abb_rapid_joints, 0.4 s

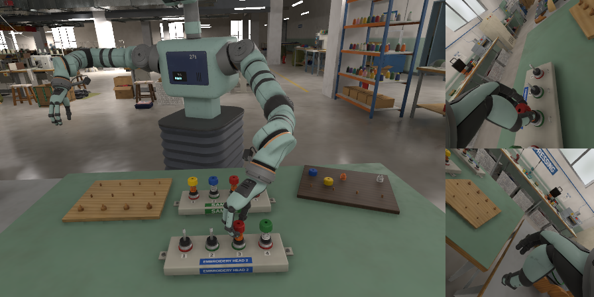R joints 26 91 -24 123 91 -61 42, 430 -331 203, 0 -1 -100, 94 34 0, 50, tips 12 8 105, 20 71 106, 5 70 106. L joints 44 44 -9 51 85 -75 -15, 608 424 74, 0 -1 -100, -92 40 0, 15, tips 23 -25 103, 21 -54 106, 3 -53 104. Torso joints 319. Base. Camera 1058 605 457, -84 -40 -37, -41 91 -3
T_ROB_R: MoveAbsJ [26.1,90.8,-24.4,122.6,91.4,-61.5,41.7], vmax, fine, tool0;
T_ROB_R: g_MoveTo 50.1;
T_ROB_R: Set_thumb [12.4,7.8,104.9];
T_ROB_R: Set_index [19.9,70.7,105.7];
T_ROB_R: Set_middle [5.4,70.3,105.6];
T_ROB_L: MoveAbsJ [43.6,43.8,-9.1,51.2,84.7,-74.6,-14.5], vmax, fine, tool0;
T_ROB_L: g_MoveTo 15.4;
T_ROB_L: Set_thumb [23.1,-25.5,103.3];
T_ROB_L: Set_index [20.7,-54.4,105.8];
T_ROB_L: Set_middle [3.3,-52.6,104.4];
Set_torso [318.7];
Set_base [0.0,0.0,0.0];

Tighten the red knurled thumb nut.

T_ROB_R: MoveAbsJ [26.3,90.7,-24.5,122.7,91.4,-61.7,41.9], vmax, fine, tool0;
T_ROB_R: g_MoveTo 50.6;
T_ROB_R: Set_thumb [12.4,7.7,104.9];
T_ROB_R: Set_index [19.9,70.9,105.7];
T_ROB_R: Set_middle [5.3,70.7,105.3];
T_ROB_L: MoveAbsJ [45.8,43.3,-8.2,46.4,89.0,-77.5,-23.6], vmax, fine, tool0;
T_ROB_L: g_MoveTo 0.4;
T_ROB_L: Set_thumb [8.9,-54.3,90.2];
T_ROB_L: Set_index [17.4,-35.4,98.6];
T_ROB_L: Set_middle [4.5,-39.0,97.6];
Set_base [0.0,0.1,0.0];
